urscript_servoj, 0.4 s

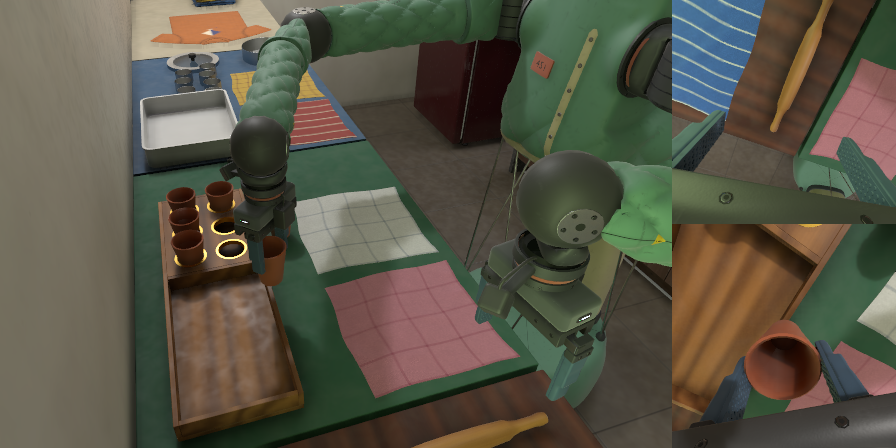R joints 90 11 -90 74 -91 89 -63, 881 121 132, 1 0 -100, -81 -59 -1, 60. L joints 95 72 -85 104 93 -99 32, 719 520 235, 0 0 -100, 0 -100 0, 110. Torso joints 563. Base. Camera 1078 770 709, -35 -71 -61, -90 45 0
servoj([1.5629, 0.1965, -1.5631, 1.2945, -1.5911, 1.5607, -1.1000]) # right
rq_move(115) # right
servoj([1.6611, 1.2590, -1.4898, 1.8150, 1.6318, -1.7207, 0.5618]) # left
rq_move(0) # left
set_torso([0.563])
set_base([0.000, 0.000, 0.0000])

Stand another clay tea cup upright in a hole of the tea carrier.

servoj([1.5616, 0.3299, -1.5615, 1.3462, -1.5901, 1.5639, -1.1819]) # right
rq_move(138) # right
servoj([1.6606, 1.2595, -1.4900, 1.8141, 1.6317, -1.7202, 0.5604]) # left
set_base([0.000, 0.000, 0.0001])
